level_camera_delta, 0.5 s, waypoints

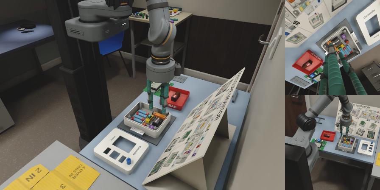R 60 503 604, 1 100 -1, -46 0 -89, 47. Base. Camera 588, -1 60 80, 100 1 0

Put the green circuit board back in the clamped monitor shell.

R506498563500458501562 B500500500
